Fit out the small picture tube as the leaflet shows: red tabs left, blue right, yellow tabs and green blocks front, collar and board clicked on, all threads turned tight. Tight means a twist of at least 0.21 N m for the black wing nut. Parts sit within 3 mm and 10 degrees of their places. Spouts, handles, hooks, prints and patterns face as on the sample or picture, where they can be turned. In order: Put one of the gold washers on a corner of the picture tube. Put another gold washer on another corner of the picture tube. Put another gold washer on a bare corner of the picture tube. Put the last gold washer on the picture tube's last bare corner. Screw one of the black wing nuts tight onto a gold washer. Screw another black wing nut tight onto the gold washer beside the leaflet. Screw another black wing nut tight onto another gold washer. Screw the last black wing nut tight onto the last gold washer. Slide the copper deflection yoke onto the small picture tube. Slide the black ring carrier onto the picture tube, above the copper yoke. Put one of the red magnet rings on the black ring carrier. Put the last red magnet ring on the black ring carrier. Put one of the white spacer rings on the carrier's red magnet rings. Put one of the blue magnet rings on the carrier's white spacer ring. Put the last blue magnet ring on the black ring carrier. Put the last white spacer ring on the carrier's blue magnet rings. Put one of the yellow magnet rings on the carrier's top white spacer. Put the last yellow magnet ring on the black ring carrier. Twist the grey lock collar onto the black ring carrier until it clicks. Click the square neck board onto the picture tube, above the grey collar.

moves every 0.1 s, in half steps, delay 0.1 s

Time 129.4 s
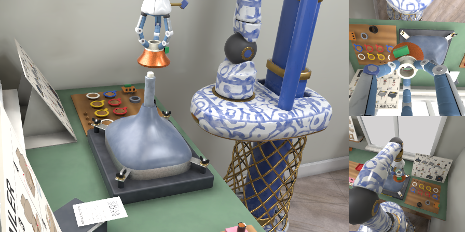C527 R493589545500600501484501401034t500475646i521513646m478513646e561520584

R498464399499528498500
R497482397499530498500
R498498402499530498500
R499510429498524501500
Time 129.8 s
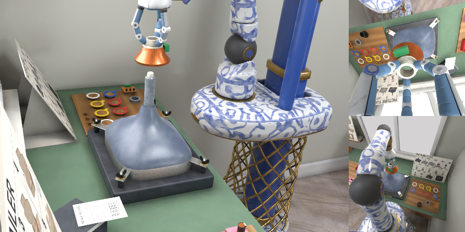C527 R492583523500600501463501407034t500475646i521513646m478513646e549522576

R500516459498518501500
R500512484498512501500
R499504496t500526487i470481479m533482478
hold
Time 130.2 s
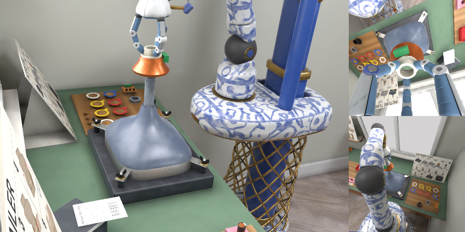C527 R492586515500600501452500412034t500475646i521513646m478513646e546523574

hold
hold
R501516502499498498500
R501536502
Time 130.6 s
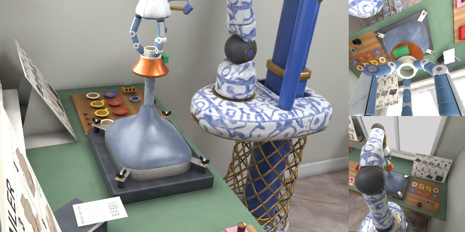C527 R492587515500600500453500412034t500475646i521512646m478513646e547523574

R500556503500498500500
R500568503
R503554503
R501536502500498500500
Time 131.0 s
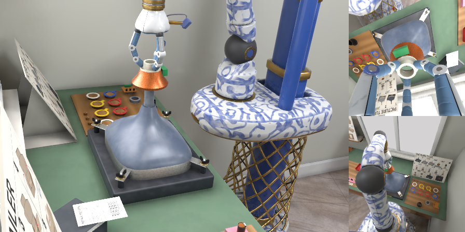C527 R492600515500600500454500411034t500475646i521512646m478513646e546523573

R501534502
R501548502
R500570500
R500584500
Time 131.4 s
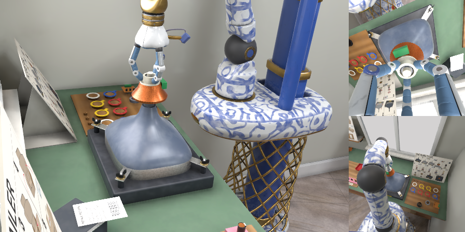C527 R492610515500600500455500411034t500475646i521512646m478513646e543524572

R501572502
R501548502
R501522502m532480478
hold
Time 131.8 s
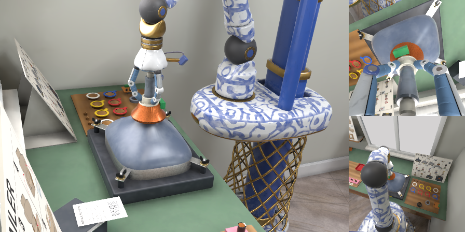C527 R492624515500600500455500411034t500475646i521512646m478513646e540526569

hold
R502500499t500520491i476485486m525485485
Rt500507498i491495497m509495497
Rt500499500i501500500m500501500
Rt500499500i501501500m499501500
Rt500499500i501501500m499501500
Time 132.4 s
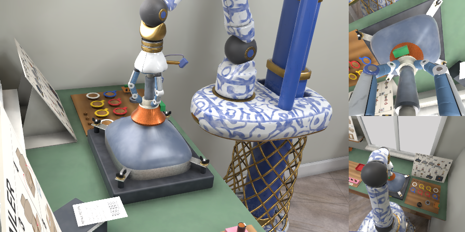C527 R492624515500600500455500411039t500473647i523514647m476514646e540526569

Rt500498500i501501500m499501500
Rt500495500i505503500m496502500
Rt500492500i508504500m493504500
Rt500494500i506503500m493504500
Rm496502500
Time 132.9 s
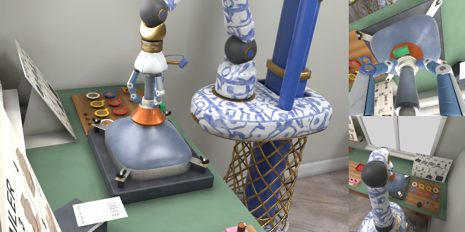C527 R492624515500600500455500411052t500466647i529517647m471517646e540526569

R498496501m499500500
R498480501
R500460500
R502442499
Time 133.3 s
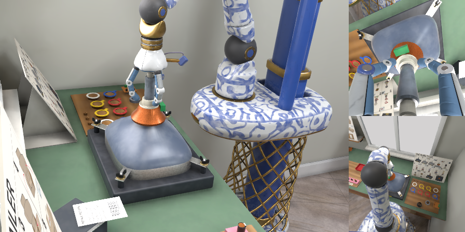C527 R492620515500600500455500411054t500465647i530517647m469518646e541525570

R500430500
R499416506
R499410511t500503500i498498500m502499500
R499412524t500504499i495497499m504498499
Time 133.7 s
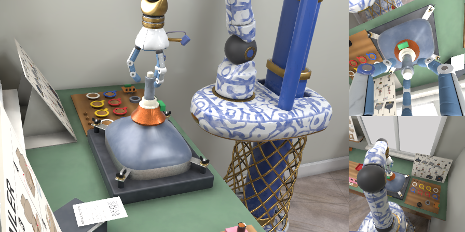C527 R492603516500600500455500411053t500466647i530517647m470517646e546523574

R497424538t500512496i485491494m515491495
R498446555t500501500i499500500m501500500
R498474571t500508498i490494497m510494497
R498504587t500495502i506504503m494503503
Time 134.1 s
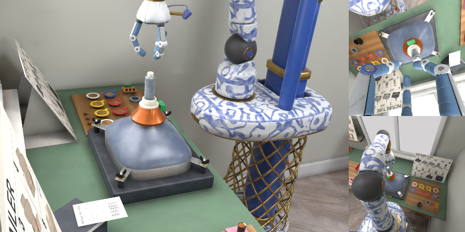C527 R492591528500600500455500411038t500472645i522513645m477513645e553521579

R498526597i505503502m496502502
R498544597
R497556595
R497562592
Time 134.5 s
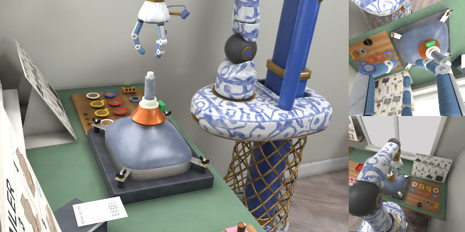C527 R491600548500600499455500411046t500469646i527515647m473515647e560520585

R499566588
R499570585
R498572584
R498574584
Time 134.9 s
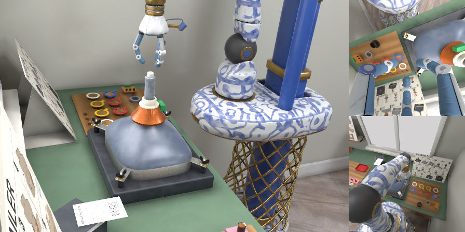C527 R491615566501600499455500411047t500469646i527516647m473515647e561520587

R498574581
R499576578
R499578578503500503500
R499580578
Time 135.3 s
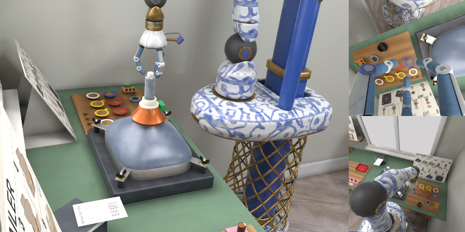C527 R491632583500600499455500411047t500469646i527516647m473515647e555520587

R499580575
R499584575
R499582572
R500584570
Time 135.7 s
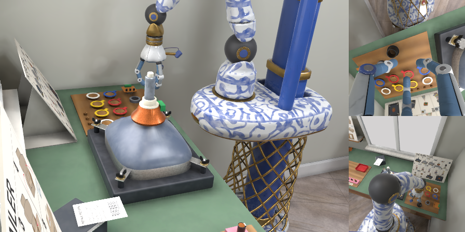C527 R491649599500600499455500411047t500469646i527516647m473515647e540524589

R498580561
R498564542
R500546526
R499524511
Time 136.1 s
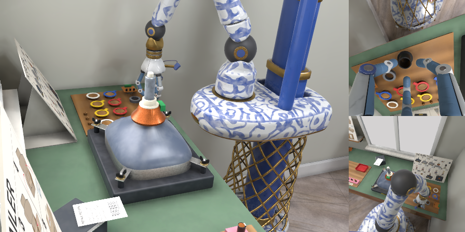C527 R491663609500600500455500411047t500469646i527516647m473515647e526530595

R500508503
hold
hold
R499528498
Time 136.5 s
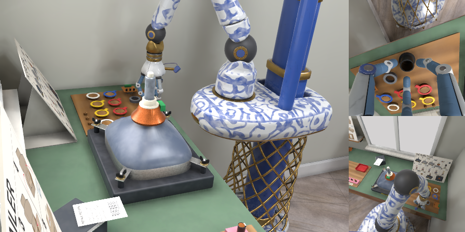C527 R491664609500600500455500411047t500469646i527516647m473515647e526530595

R499554498t500502500i497498500m503499500
R497544500t500504500i495497500m505497500
R500520500t500504500
R502506499t500504500i495497500m505497500
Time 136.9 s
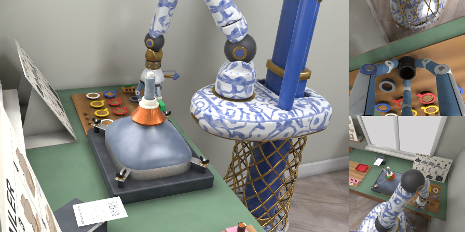C527 R491672609500600500455500411039t500472646i524514647m477513647e518535598

Rt500504500i495497500m505497500
Rt500504500i495497500m505497500
Rt500500501i498499499m502499499
Rt500509496i486493493m514492493
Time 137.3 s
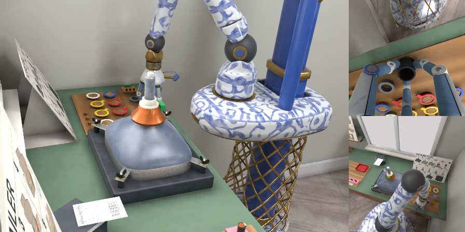C527 R491672609500600500455500411034t500474647i521512647m479512648e518535598

R500498500t500520491i475486485m525486485
R500488500t500527486i468482478m532482478
R499474498
R499460493t500525487
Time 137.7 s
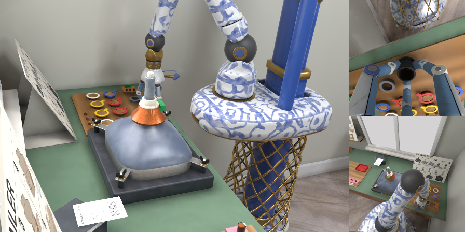C527 R491670609500600500455500411030t500476646i520511646m481511646e520533597

R500446484
R500426472
R500412459
R501406448
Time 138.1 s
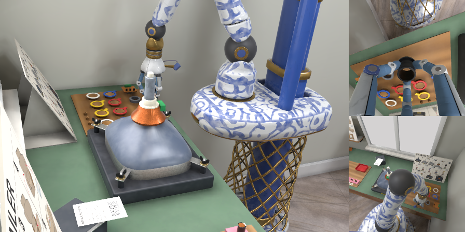C527 R491655603499600500455500411030t500476646i520511646m481511646e534526591

R501406440
R498406434
R499408432
R499412426
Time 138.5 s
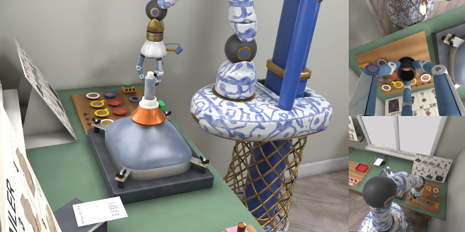C527 R491635590499600501455500411030t500476646i520511646m481511646e553521588

R500418423
R502420419
R500424418
R499426413i468483479m530481479
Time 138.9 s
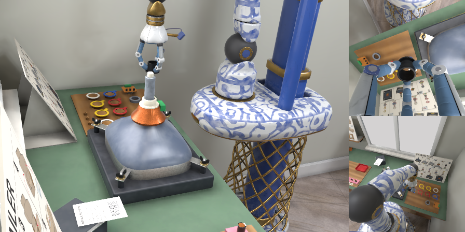C527 R491618574499600501455500411030t500476646i520511646m481511646e562520587

R501430409
R501436406497500497500
R502440403
R501446399
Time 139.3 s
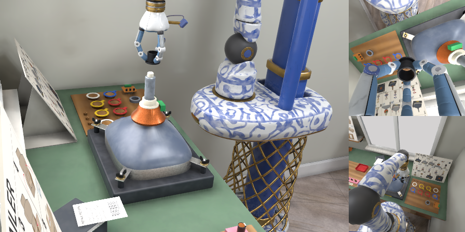C527 R491604554500600501454501411030t500476646i519511646m481511646e562520586

R502454398
R501462396
R501470393
R501486393
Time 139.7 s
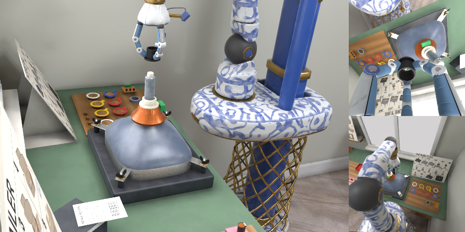C527 R492595532500600501454501411030t500476646i519511646m481511646e554521580

R502500401
R501512428
R500518456
R501512482
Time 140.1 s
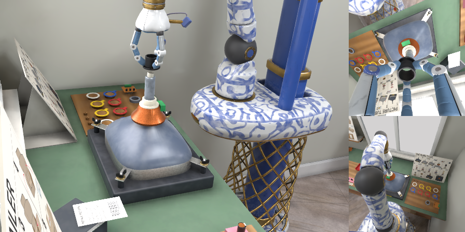C527 R492597516500600501454501411030t500476646i519511646m481511646e546523573

hold
hold
R500500503
hold
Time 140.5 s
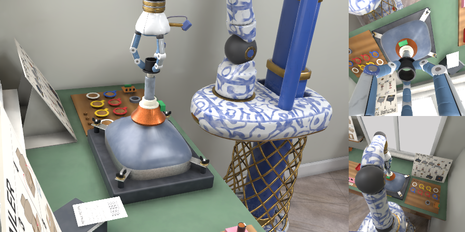C527 R492597515500600500454500411030t500476646i519511646m481511646e546523573

hold
R500514500
R497526500
R497530500
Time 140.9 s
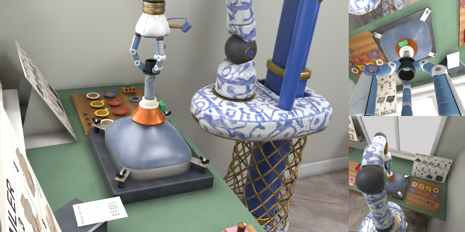C527 R492600515500600500454500411030t500476646i519511646m481511646e546523573

R500534500
R500554500
R501578502
R501578502
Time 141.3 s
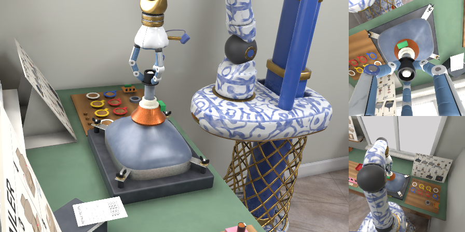C527 R492611515500600500455500411029t500476646i519511646m481511646e543524571

R501560502
R500534500
R500514500
hold
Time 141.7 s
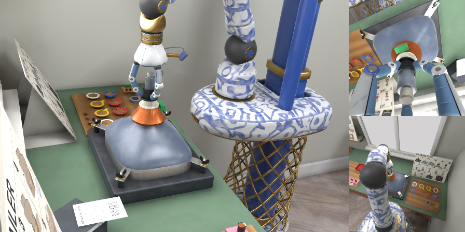C527 R492619515500600500455500411029t500476645i519511646m481511646e541525570

hold
Rt500513495i483491492m516490492
R501504502500502500500t500501500i499500500m501500500
Rt500499500i501500500m499500500
R500504500502500499500t500498500i501501500m499500500
Rt500498500i501501500m499500500
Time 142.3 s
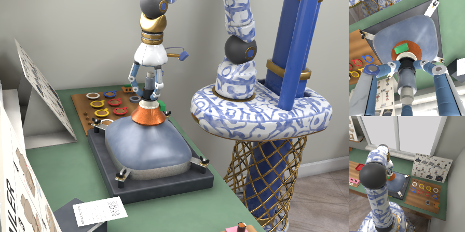C527 R492618515499600500454500411033t500475646i521512647m480512646e542525570

R500502500t500500499i499500499m500499500
R501486502t500495500i505503500m493504501
R501464502t500487500i512507500m486508501
R501438502t500487501i512507500m486508500
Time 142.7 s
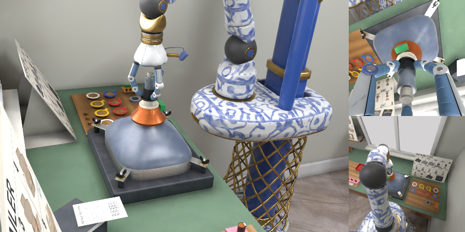C527 R492617515500600500454500411039t500471646i523514646m477514646e542525571

R498420504500498500500t500493501i508504500m492505500
R493412511500492500500m498501500
R489412522500484500500
R486436534500478500500
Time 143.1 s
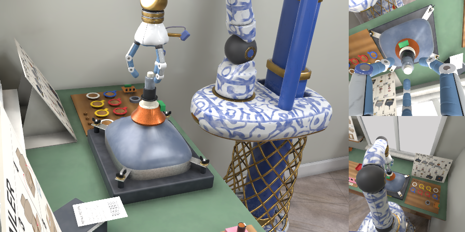C527 R491600517500600500458500409061t500462647i533519646m466520647e547523574

R482466545500472500500
R477500560500470500500
R469526574500470500500
R467548580500470500500
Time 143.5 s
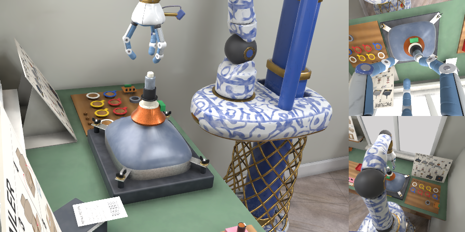C527 R487595528500600500477500403060t500462647i533519646m467519647e549522578

R469562582502470499500
R470570578503470500500
R471574575501472502500
R473576571500472503500
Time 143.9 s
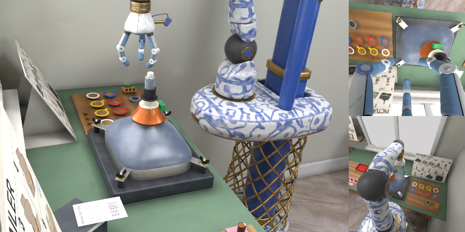C527 R480608545501600500499500400060t500462647i533519646m467519647e547522581

R473578571500470500500
R473578571500470500500
R473578568501470502500
R476580569501470502500
